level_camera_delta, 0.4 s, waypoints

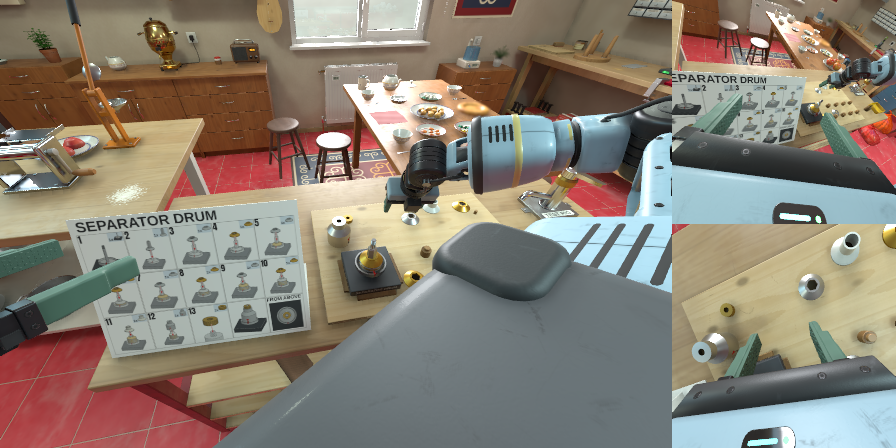R 175 444 524, 0 90 44, 100 0 -1, 68. L -260 208 162, 32 38 87, 95 -12 -29, 110. Base. Head -38 44. Camera 584, 0 69 72, 100 0 0

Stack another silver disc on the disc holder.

R554531570501531500500 L500500500 B500500500
